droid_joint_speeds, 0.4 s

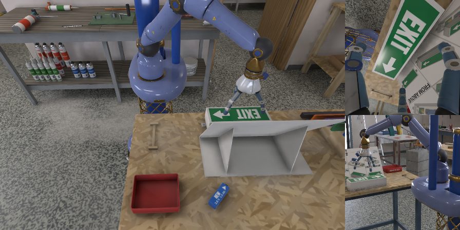R joints -37 37 14 79 -9 66 55, 430 387 144, -1 -1 -100, 100 -5 -1, 142, tips 0 -88 143, 76 44 143, -76 44 144. Torso joints 490. Base. Camera 1011 53 691, -70 5 -71, 7 100 -1

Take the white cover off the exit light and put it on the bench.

[-0.01, 0.05, -0.01, -0.01, -0.01, -0.04, 0.01, 0.00, 0.000, 0.000, 0.000, 0.000, 0.000, 0.000, 0.000, 0.000, 0.000, 0.000, 0.000, 0.000, 0.000]
